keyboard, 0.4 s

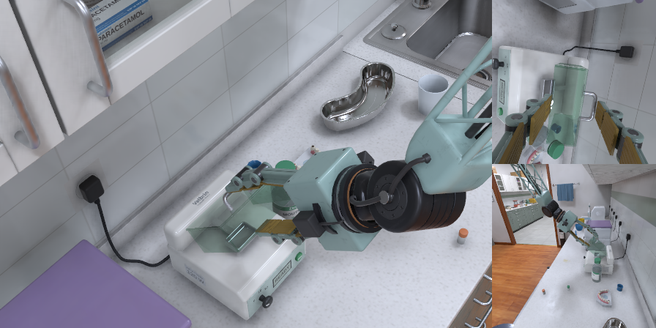R -45 786 643, -60 63 50, -48 -78 40, 80. Camera 1870, -6 73 68, 100 8 0

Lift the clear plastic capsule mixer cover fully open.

> a30 r54 w24 i1 j2 x1
